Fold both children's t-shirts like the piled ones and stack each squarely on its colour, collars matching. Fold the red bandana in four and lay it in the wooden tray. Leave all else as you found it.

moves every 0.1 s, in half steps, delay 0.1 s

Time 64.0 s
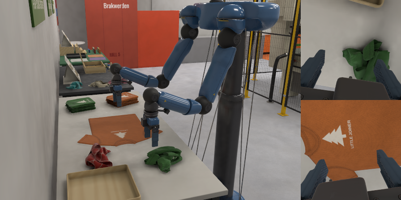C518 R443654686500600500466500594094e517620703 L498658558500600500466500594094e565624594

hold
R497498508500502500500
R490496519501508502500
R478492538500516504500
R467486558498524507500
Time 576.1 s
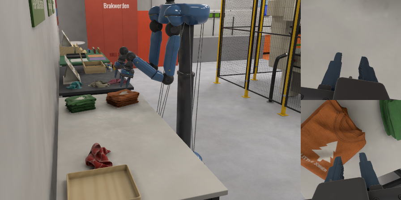C518 R428645832475597493407474475032e502631869 L447645758475597493593526525034e529631768

B500549501
B500551501
B501554501
B501556501
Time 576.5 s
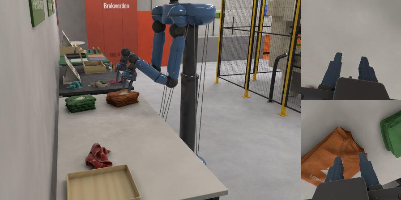C518 R434645810475597493407474474032e508631848 L453646737475597493593526525034e535631748

B500557501
B500559501
B500561501
B500562501
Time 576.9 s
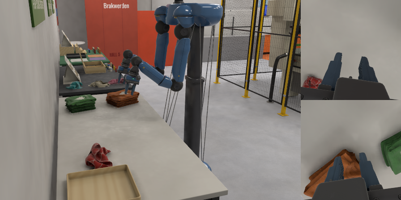C518 R440645785475597493407474474032e514631824 L460646712475597493593526525034e542631723

B500563501
B500563501
B500563502
B500563502
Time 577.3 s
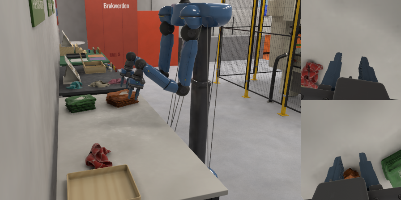C518 R448645758475597493407474474032e522631797 L468646685475597493593526526034e550631697

B500563501
B500562501
B500561501
B500560501
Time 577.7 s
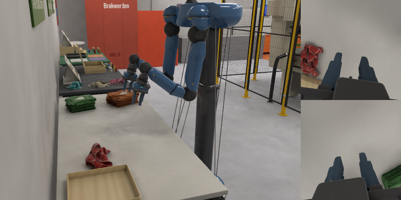C518 R455645731475597493407474473032e529631770 L476646658475597493593526526034e558631670

B500558501
B500556501
B500555501
B500552501
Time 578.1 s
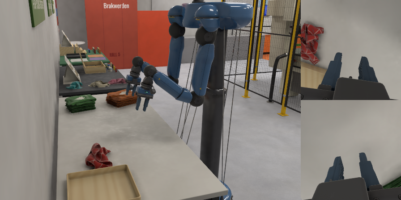C518 R463645706475597493407474473032e536631745 L483646633475597493593526526034e565631645

B501550501
B500547501
B500544501
B500540501
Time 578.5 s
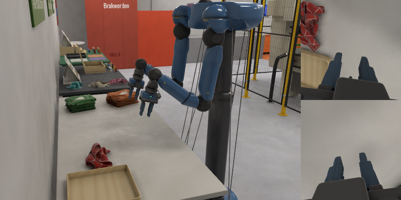C518 R469645685475597493407474473032e542631724 L490646612475597493593526527034e571631624

B500537501
B500534501
B500530501
B500526500
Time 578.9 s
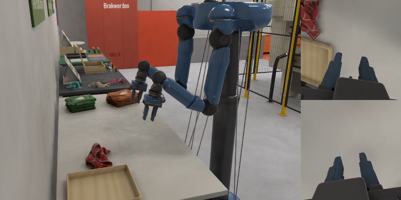C518 R473645669475597493407474472032e547631708 L494646596475597493593526527034e576631608

B500523500
B500519500
B500514501
B500509501
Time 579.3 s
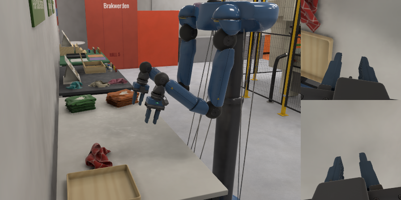C518 R476645660475597493407474472032e550631698 L497646587475597493593526527034e579631598

B500505500
hold
hold
hold
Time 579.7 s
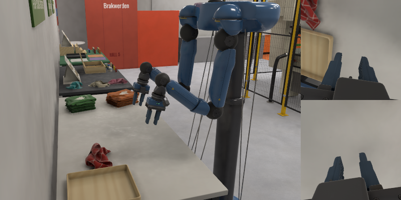C518 R476645658475597493407474472032e550631695 L498646586475597493593526527034e580631595

hold
hold
hold
R500506500e500506500 L500506500e500506500
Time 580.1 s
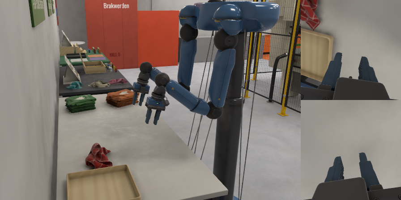C518 R476645658475597493407474472032e550631695 L498646586475597493593526527034e580631596

R500520500e500520500 L500520500e500520500
R501536502e501534502 L501536502e502534499
R500548500e505542502 L500548500e504542500
R500550500e505542502 L500550500e504542500
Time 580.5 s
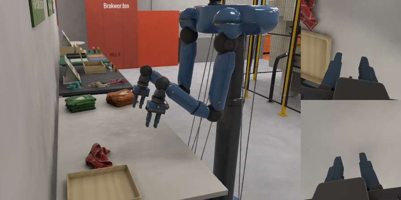C518 R476651658475597493407474472032e551635696 L498652586475597493593526527034e580635596

R500544500e503540501 L500544500e503540501
R500538500e500540500 L500538500e500540500
R500538500e499540498 L500538500e498540501
R500538500e499540498 L500538500e498540501
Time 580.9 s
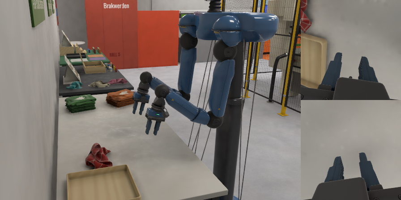C518 R476661658475597493407474472032e551644696 L498661586475597493593526527034e581644596

R500532500e497540497 L500532500e496540500
R500520500e492534497 L500520500e493534498
hold
hold
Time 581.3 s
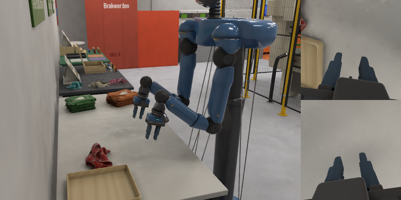C518 R476667658475597493407474472032e551652695 L498667586475597493593526527034e580652596

hold
hold
hold
L483500496500506500500
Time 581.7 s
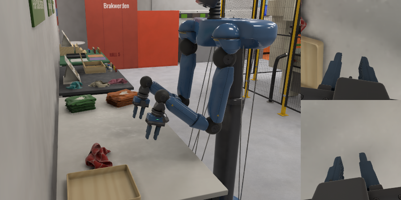C518 R476667658475597493407474472032e550652695 L498667586475597493593526527034e580652595

L462500491499512498497
R500500500 L432504485500520496500
L408506478500530494500
L397508473500534494500
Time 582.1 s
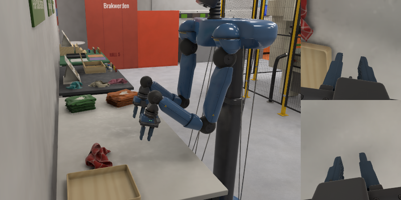C518 R476667658475597493407474472032e550652695 L487668583477597496596523516031e572651594

L399510471500536494497
L403514471500538494500
L409516471500536494500
L414520471500534494500
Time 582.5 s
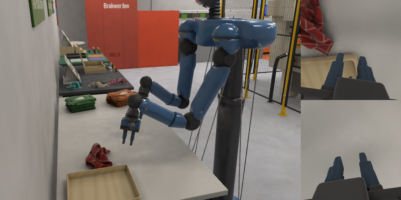C518 R476667658475597493407474472032e550652695 L465671577483598501598518488028e551644590

L420530471500532494500
L428548468498526494500
L438562468499518496500
L458554475499512496500
